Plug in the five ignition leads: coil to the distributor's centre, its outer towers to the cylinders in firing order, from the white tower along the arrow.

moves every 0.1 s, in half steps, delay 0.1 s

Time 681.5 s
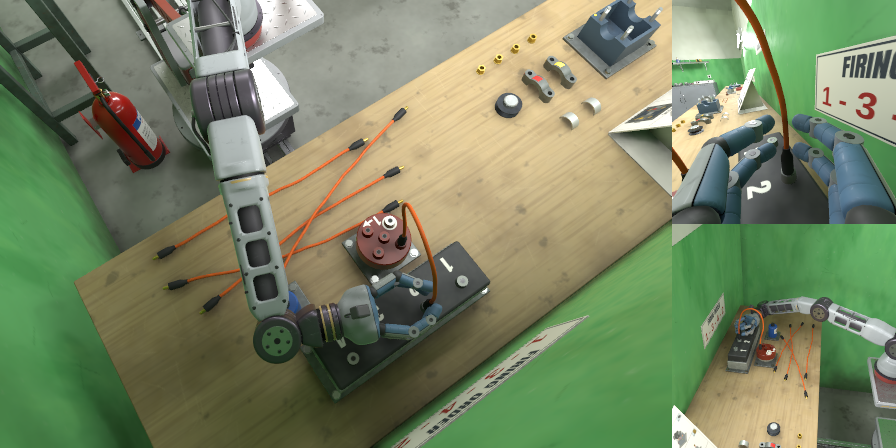C570 R531691285597504522522505403018t519483646i518517646m482517646r482483646e450661359

R458476501493500505500t500497500i500503500m500503500r500497500
R456472517482502514500t500495500i500505500m500505500r500495500
R461474540469500524500
R465484572452492532500
R464502596437482539500
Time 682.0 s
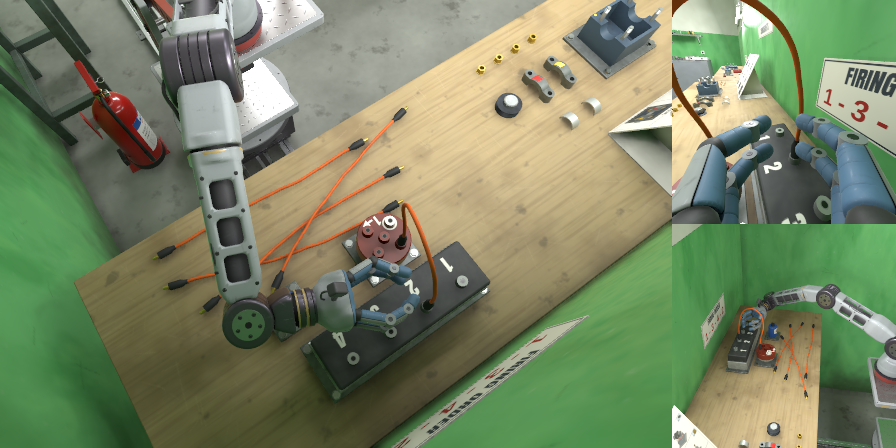C570 R521685290596519520522490403027t518479646i518521646m482521646r482479646e445642363

R469510607429470538500
R475516608429460538500
R481522604429450534500
R485522603432444530500
R490526599436438528500
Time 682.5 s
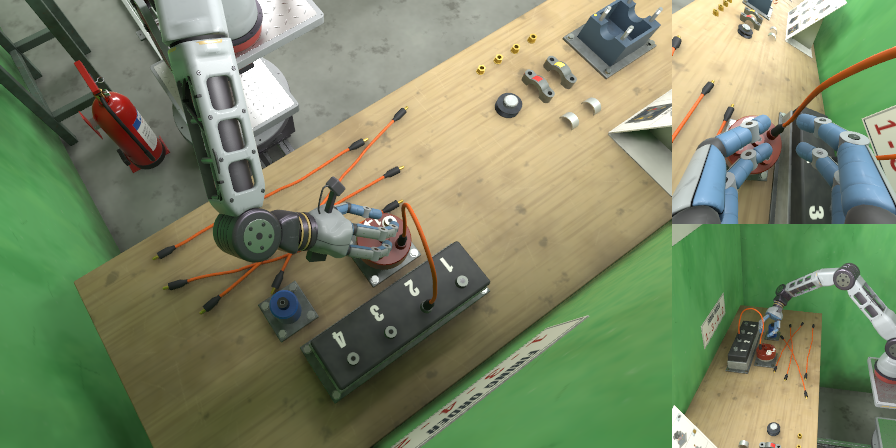C570 R512690318577560522559447439028t518478646i518522646m482522646r482478646e445608383

R492526598441434525500
R497528592447430522500
R499530591451426520500
R503530589453422518500
R505530587456420517500
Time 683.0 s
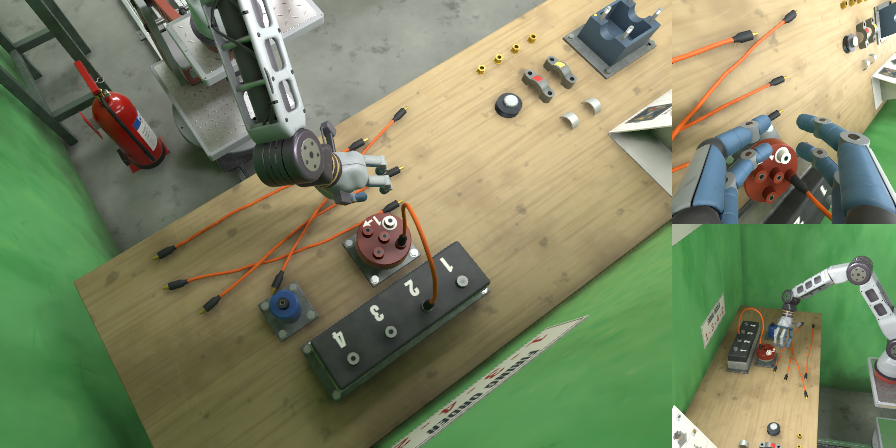C570 R510699344548585523584448518028t518478646i518522646m482522646r482478646e450593401

R508530586460418513500
R510530584466418512500
R514530580468416512500
R519530579471414510500
R521528577473414509500
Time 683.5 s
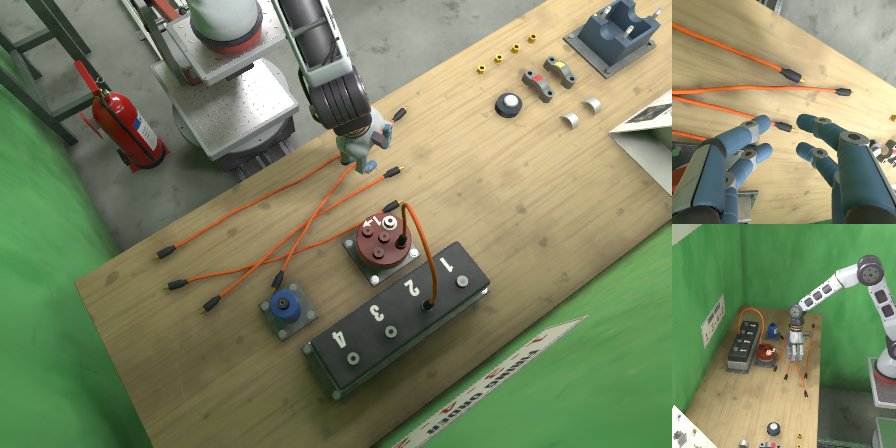C570 R511707367521596517545475586028t518478646i518522646m482522646r482478646e457586415

R525530576477414507500
R529530574479412507500
R531532572481414506500
R530532566483422504500
R525536556487436504500
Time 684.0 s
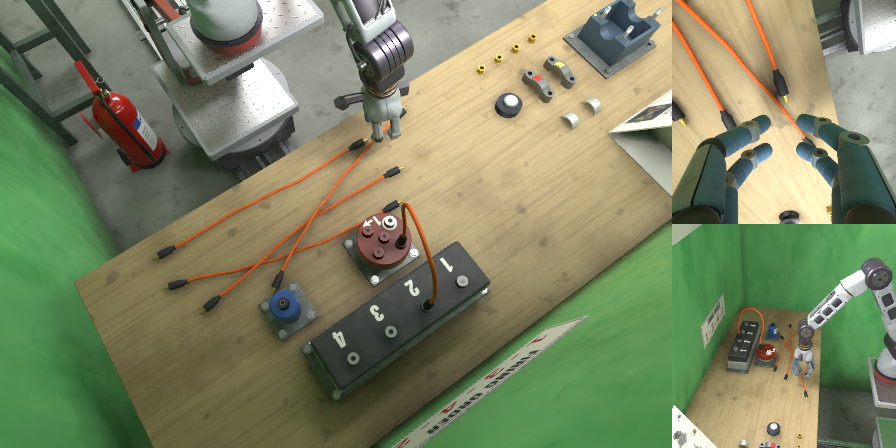C570 R518716387505600507468495595028t518478646i518522646m482522646r482478646e465585425

R519538539492456503500
R511536524496474501500
R505528511498488500500
R502520502
R500510500
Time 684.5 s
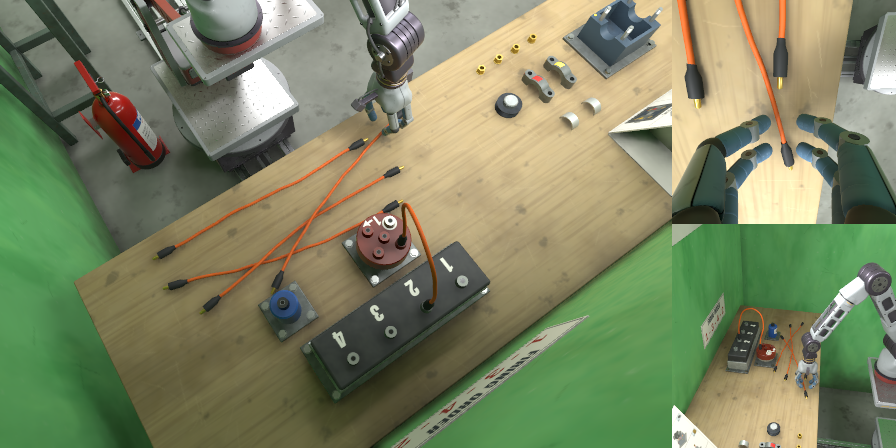C570 R521724394502600502441500581028t518478646i518522646m482522646r482478646e473587428

hold
hold
hold
R504510500500492500500
R506520501500484500500t500501500i500499500m500499500r500501500
R506524501500486500500t500504500i500496500m500496500r500504500
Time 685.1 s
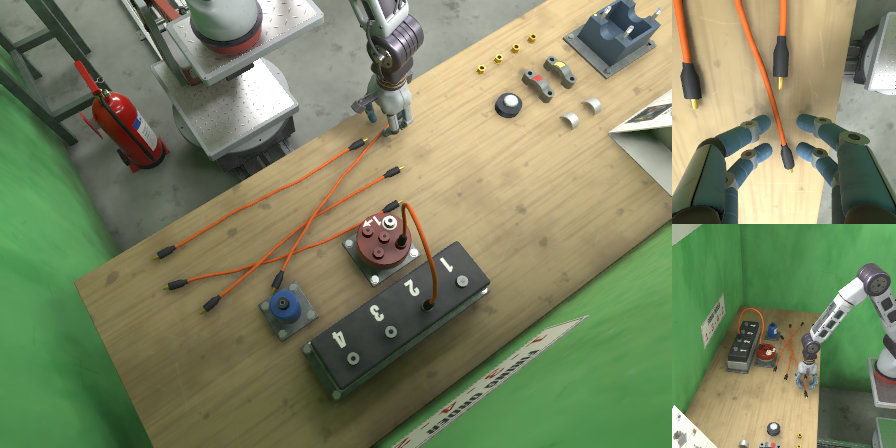C570 R521726394502600502440500580028t518478646i518522646m482522646r482478646e474588427

R504520500
R502512500t500504500i500496500m500496500r500504500
Rt500504499i500494498m500495498r500506498
Rt500522489i500467484m500469484r500531484
Rt500538476i500449462m500451462r500549462
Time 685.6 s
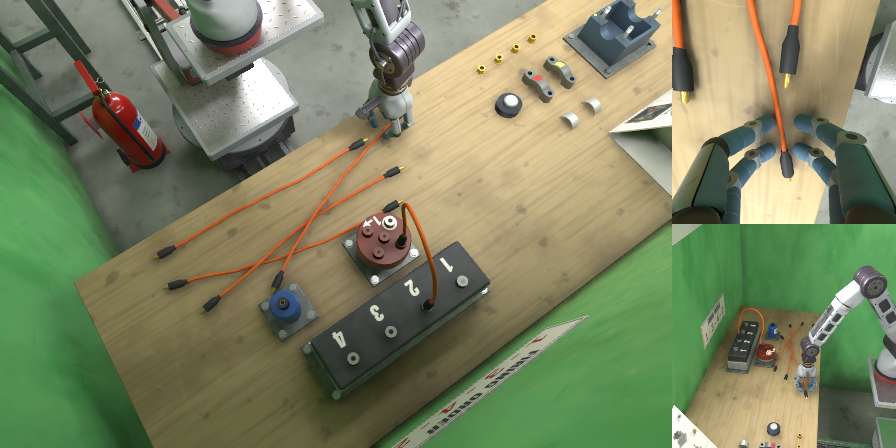C570 R522729394502600502435500576019t519483646i518518646m482517646r482483646e476590426

Rt500539469i500451452m500451452r500549452
Ri500453454
Rt500535473i500454457m500453457r500546457
Rt500531479i500458466m500458466r500542466
Rt500527484i500463474m500463474r500537474
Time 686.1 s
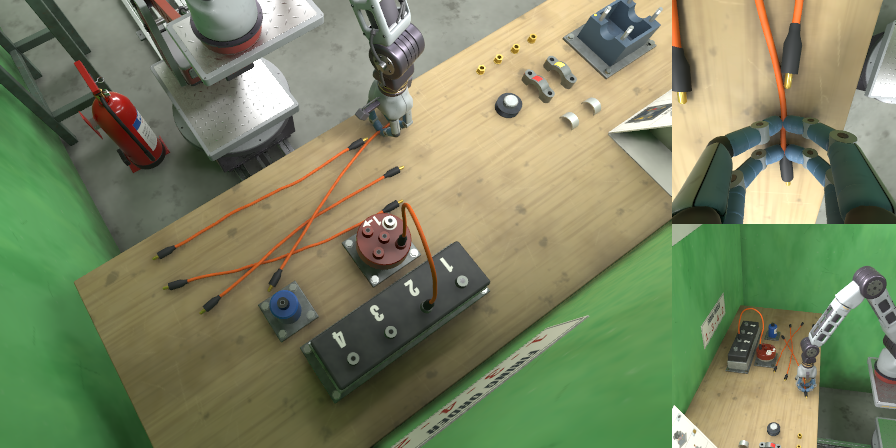C570 R522730394502600502435500576000t519491642i518507642m482508642r482492642e477590425

Rt500522488i500470481m500469481r500531481
Rt500517492i500476487m500475487r500524487
Rr500525486
Rt500518491m500474485
Rt500519490i500474484m500473484r500528484
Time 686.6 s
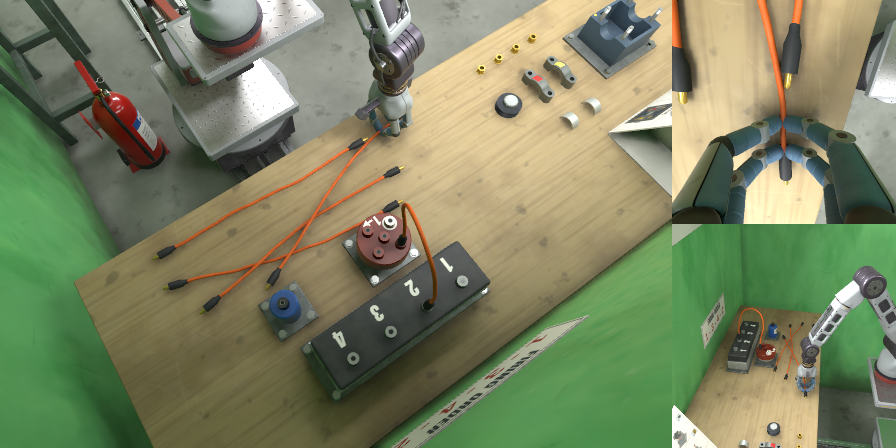C570 R522730394502600502435500576000t519491644i518507643m482508643r482491644e477590425

Rt500521489i500472483m500471483r500529483
R500492500t500522488i500471481m500470481r500530481
R500482498500498500500t500524486i500468478m500467478r500533478
R499468490496494501500t500525485i500466476m500465476r500535476
R496456479489490505500t500526484i500464475m500464475r500536475
